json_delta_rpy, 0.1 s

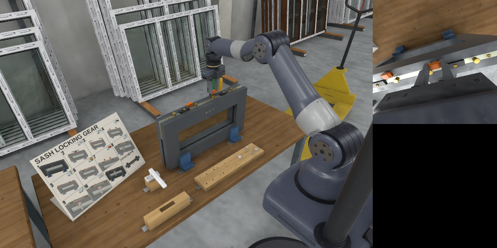R 682 -73 1059, -1 0 -100, 1 -100 0, 31. Base. Camera -145 659 1629, 68 -46 -57, -59 -81 -6

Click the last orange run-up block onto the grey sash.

{"arm": {"position": {"x": 0.1, "y": -0.2, "z": -1.9}, "grip": 0.00}}
